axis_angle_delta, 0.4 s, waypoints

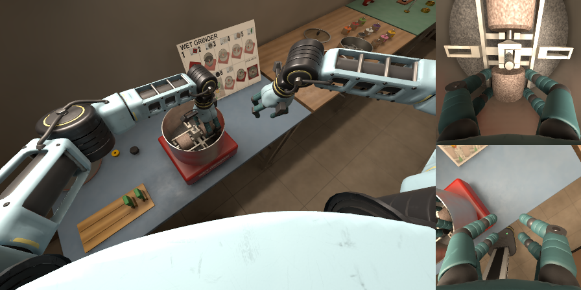R 449 -238 255, 30 0 -95, -16 -99 -5, 34, tips 18 -25 131, 19 25 131, -19 25 131, -19 -25 131. L 498 -41 141, 0 0 -100, 89 45 0, 49, tips 19 33 130, 19 -33 131, -19 -33 131, -19 32 131. Base. Camera 119 -14 676, 47 -9 -88, -19 -98 0

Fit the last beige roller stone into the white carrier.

right position: 0.0 0.0 0.0; gripper: 3.5; thumb: 0.0 0.0 0.0; index: 0.0 0.0 0.0; middle: 0.0 0.0 0.0; ring: 0.0 0.0 0.0
left position: 0.0 0.0 -0.1; gripper: 3.4; thumb: 0.0 -1.5 -0.3; index: 0.0 2.5 -0.7; middle: 0.0 2.5 -0.7; ring: 0.0 -2.4 -0.6
base: 0.0 0.0 0.0
